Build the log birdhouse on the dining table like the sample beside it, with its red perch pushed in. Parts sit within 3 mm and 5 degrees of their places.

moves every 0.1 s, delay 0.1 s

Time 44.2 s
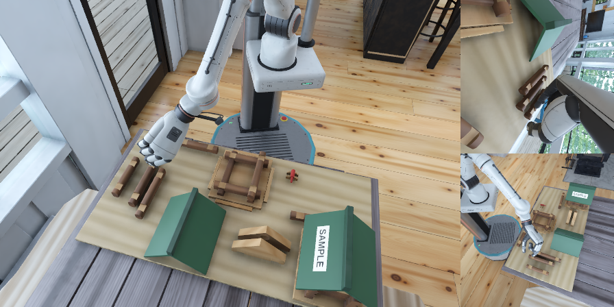C551 R437698413438569537472524407023t521535676i522598678m509562605r486557594l470556584e526574486

R501512503
R502509503
R501505503
R501501504
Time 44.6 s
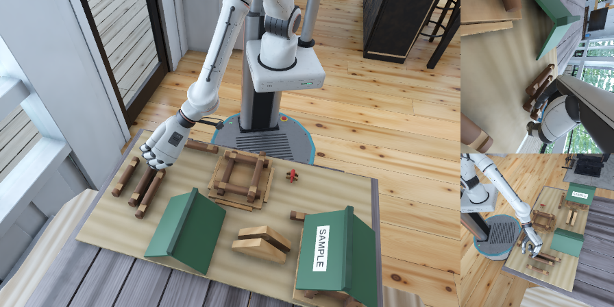C551 R437704414438569538471525408023t521535676i522598678m509562605r486557594l470556584e524577484

R502499507
R504499512
R505499516
R505499518
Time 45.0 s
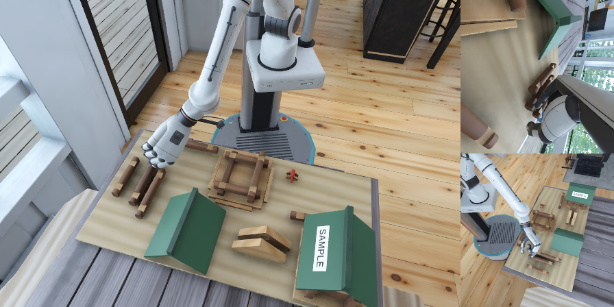C551 R438704417438569538471525407023t521535676i522598678m509562605r486557594l470556584e525576485

R505499518
R505500519
R505499519
R505499519
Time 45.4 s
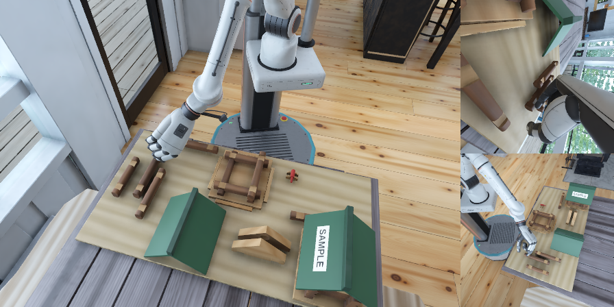C551 R440704424438569537472525407023t521535676i522598678m509562605r486557594l470556584e526572489

R505500518
R505500518
R505500517
R504499513
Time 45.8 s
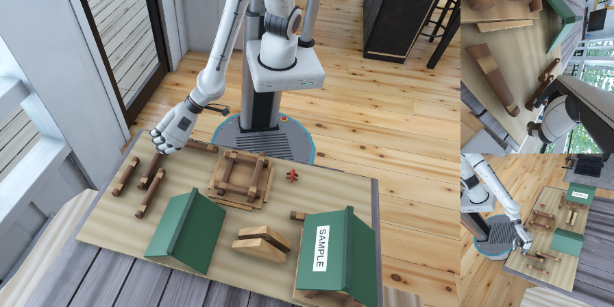C551 R442704431438569537472525407023t521535676i522598678m509562605r486557594l470556584e528570493

R502500508
R501498503
R500497500
R500491499
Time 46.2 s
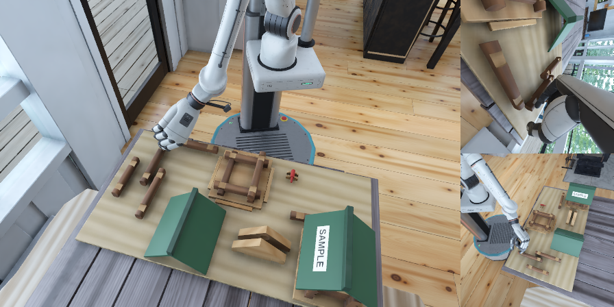C551 R444704435438569537472525407023t521535676i522598678m509562605r486557594l470556584e528568495

R500487500
R501490500
R501496501
hold
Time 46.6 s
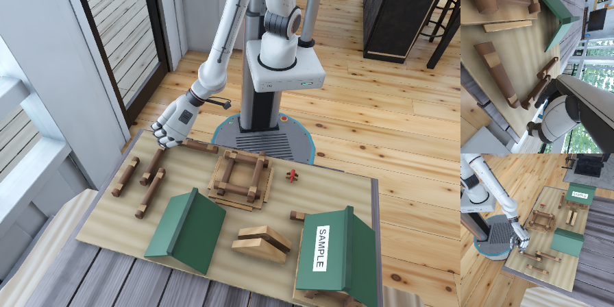C551 R443700435438569538472525407023t521535676i522598678m509562605r486557594l470556584e530567497

hold
R500495500499498500500
R499491498499495499500
R499489498500491496500
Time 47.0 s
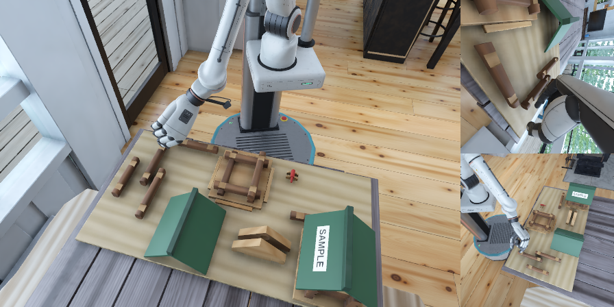C551 R443700435437569537473525407023t521535676i522598678m509562605r486557594l470556584e530566498

R499490497500487495500
R498492496499485494500
R498495495498486494500
R497495495498489496500
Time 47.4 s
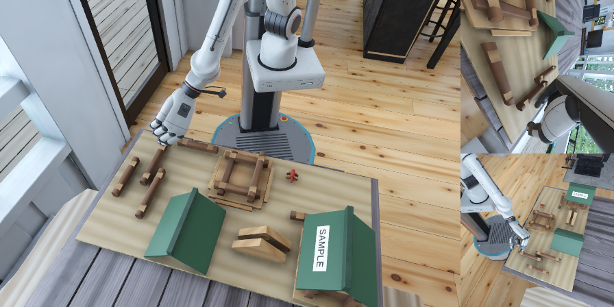C551 R443696433436572527488525404023t521535676i522598678m509562605r486557594l470556584e530564503

R499497497499492497500
R500498499499493498500
R499498500499494498500
R498497497498492498500
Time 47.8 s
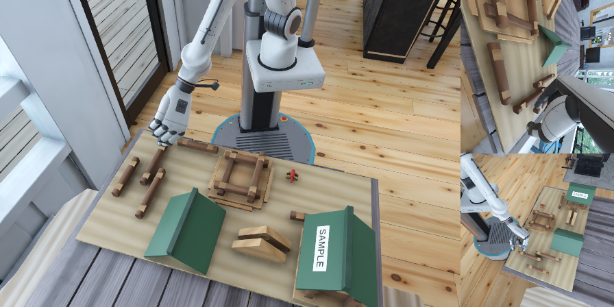C551 R442695430437576515506524403023t521535676i522598678m509562605r486557594l470556584e529564505

R497497495497488498500
R497498494496485497500
R497498495496485497500
R497499495496484497500
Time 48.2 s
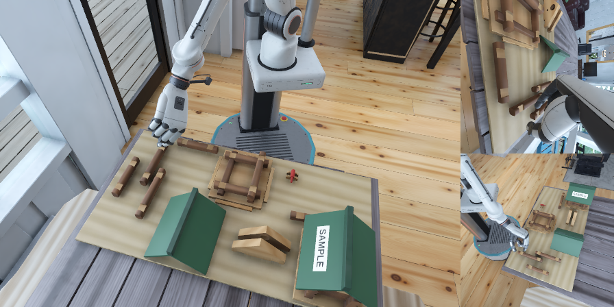C551 R441694428438578504519521404023t521535676i522598678m509562605r486557594l470556584e527564507

R497499494496484497500
R496500494496484497500
R496501494496484498500
R496502495495483499500
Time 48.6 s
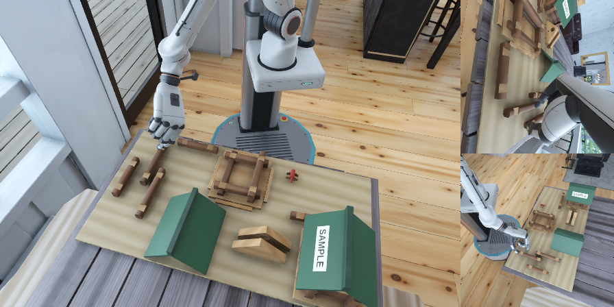C551 R440694424443580483545513412023t521535676i522598678m509562605r486557594l470556584e521567507

R496502494494483499500
R496502495494483499500
R496503495494483499500
R496504495494483500500
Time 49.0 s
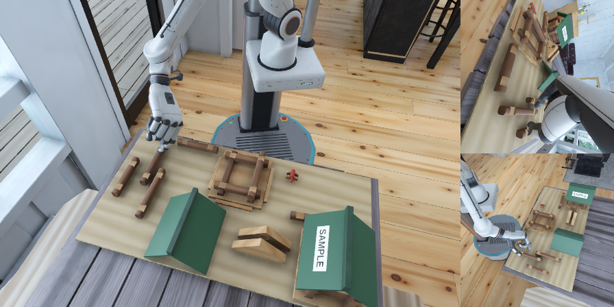C551 R438695420451579463566506425023t521535676i522598678m509562605r486557594l470556584e512571506

R496505495494483501500
R497506495493483501500
R496506495493483502500
R496507496493484502500
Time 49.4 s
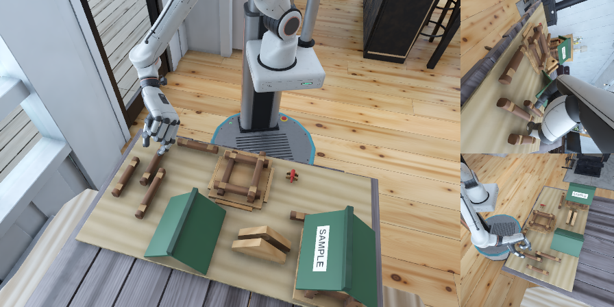C551 R437697417462574445583501444023t521535676i522598678m509562605r486557594l470556584e502579504

R497508497492484503500
R498510497493486503500
R499510498495491502500
R500507499497495501500
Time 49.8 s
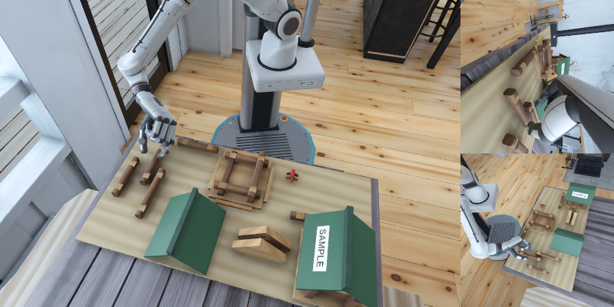C551 R436700414474566429594500466023t521535676i522598678m509562605r486557594l470556584e493589502

R500503500
hold
hold
R501499501
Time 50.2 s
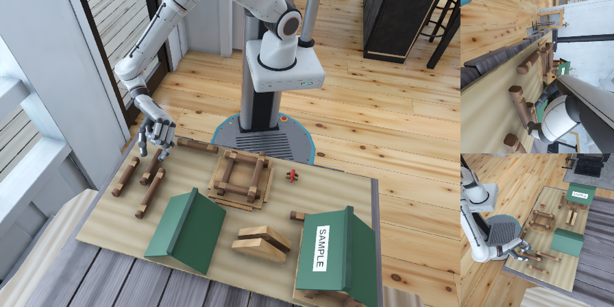C551 R436702414477564427595500470023t521535676i522598678m509562605r486557594l470556584e491592502

R501502501
R501510500
R501516500t500503501i499496500
R502516500t501502500i500496499
R501512500500501500500t500501500i499498500
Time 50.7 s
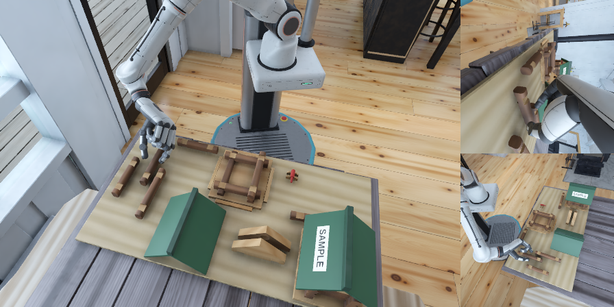C551 R436706414477564427595500470023t521536676i522598678m509562605r486557594l470556584e489594501

R501508500t500505500i500494500
R501504501t500510500i501489500
R501501501t500504500i500495500
Rt500506498i500494498m500500499r499500499l501500499
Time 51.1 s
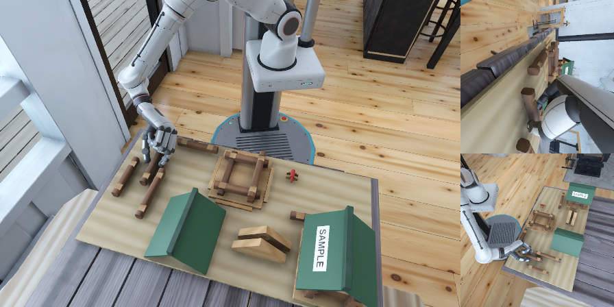C551 R436710414476564427595500469013t521542677i522590678m509562605r486557594l470556584e488596500

Rt501511497i501489497m500500495r500500496l501500496
Rt501515496i502485496r500500496
Rm500500495r500500496l501501496
Rm500500496r500500496l501501496
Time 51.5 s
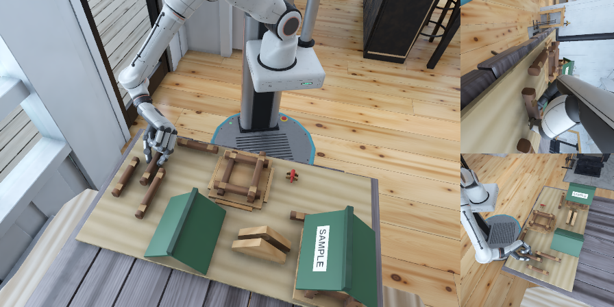C551 R436711414476564427595500469006t522546676i522585677m509562602r486557591l470556582e488596500

R501494500m500500496r500500496
R502485500m500500496r500501496l500501497
R510476499m500500496r500501496l500501497
R525471496500499500500m500500496r499501496l500501497
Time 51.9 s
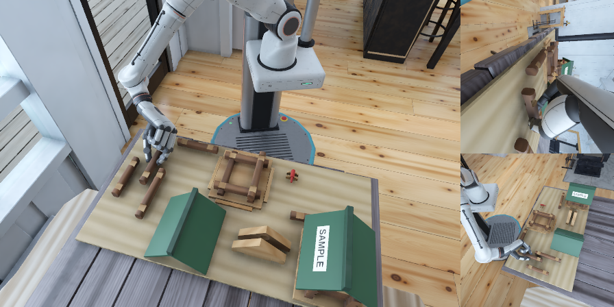C551 R436708414476564427595500469006t522546676i522584678m509563596r486557586l470557577e489594501

R538473494m500500496r499501496l500501497
R545479492m500500496
R548485492m500501497r500502498l500501498
R548489492
